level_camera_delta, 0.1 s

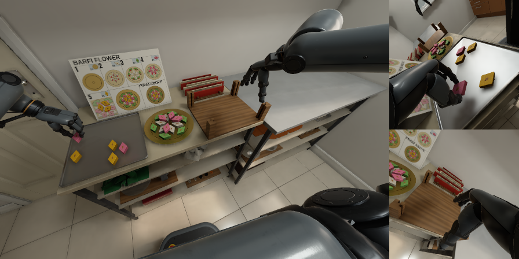R 222 268 442, 0 100 0, -25 0 97, 96, tips 17 -13 122, 29 106 123, 6 107 125, -18 107 121. L -510 432 360, -1 100 0, -98 -1 -20, 16, tips 16 -22 124, 25 -64 125, 6 -44 69, -13 -40 61. Camera 497, 0 74 67, 100 0 0

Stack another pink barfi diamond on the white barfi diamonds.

R500500500500500500500 L533493509500482500485t501492499i500508498m500500497r500499498
